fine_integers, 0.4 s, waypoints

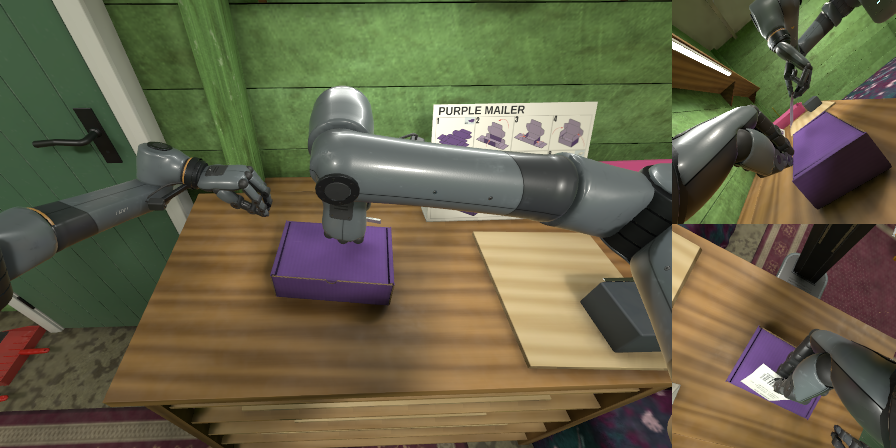R 520 -38 207, 72 -16 -68, -66 14 -74, 0, tips 17 38 124, 24 50 125, 6 50 124, -14 43 57. L 608 161 146, -4 -57 -82, 7 82 -57, 0, tips 16 -41 123, 24 -52 125, 6 -51 124, -13 -41 61. Base. Head 0 45. Camera 132 1 580, 71 0 -71, 0 -100 0
51986,-3830,20701,-15643,19434,-8565,0,1682,3802,12359,2372,4996,12478,560,5008,12403,-1354,4266,5652,60837,16085,14641,-1259,-29801,9426,0,1642,-4110,12346,2392,-5214,12491,560,-5067,12382,-1333,-4145,6101,0,0,0,11,7846

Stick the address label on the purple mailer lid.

52426,-1391,17164,-16523,16656,-9760,36,1877,5246,11803,2366,4331,12255,560,4462,12187,-1339,4227,5650,60834,16053,14634,-1260,-29800,9422,0,1658,-4408,12239,2392,-5000,12454,560,-4976,12343,-1321,-4154,6103,-2,0,3,14,7843
